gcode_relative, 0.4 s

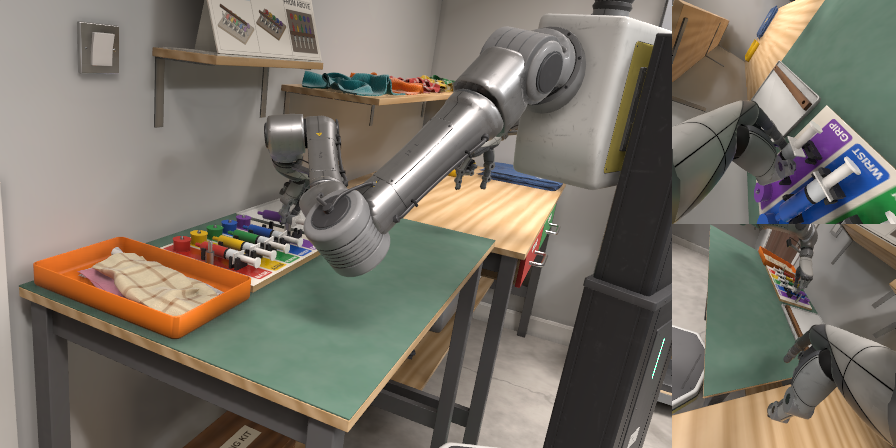R 408 -222 130, 0 0 -100, 34 94 0, 47, tips 12 8 134, 16 94 136, 7 47 81, -11 43 71. L 532 303 66, 25 9 -96, -34 94 0, 8, tips 16 -33 134, 17 -66 135, 7 -49 68, -11 -47 60. Base. Camera -400 1083 434, 68 -68 -29, -68 -73 11

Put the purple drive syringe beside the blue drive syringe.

T2 G91 G1 X0.2 Y-0.3 Z-1.5 A0.0 B0.0 C0.0 S0.0
